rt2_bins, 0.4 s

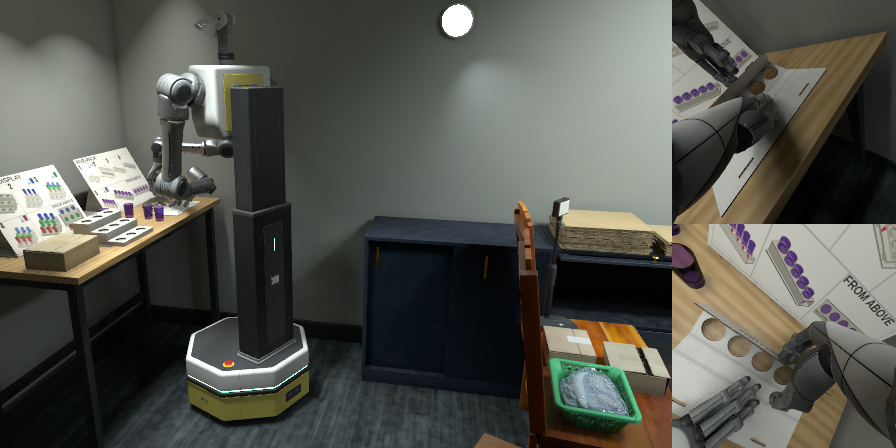R 622 -66 77, -45 -23 -86, 77 39 -50, 55, tips 13 16 134, 25 86 135, 7 88 135, -11 44 71. L 457 -86 -16, 1 -6 -100, -100 6 -1, 41, tips 30 -105 101, 29 -154 105, 5 -169 105, -19 -158 104. Base. Camera -1585 1521 665, 56 -78 -28, -81 -59 1

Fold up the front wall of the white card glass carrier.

0 120 124 105 135 114 128 151 128 128 128 128 127 128 128 127 128 128 128 128 128 128 128 128 128 128 192 128 128 129 127 129 128 128 130 130 128 130 130 128 128 128
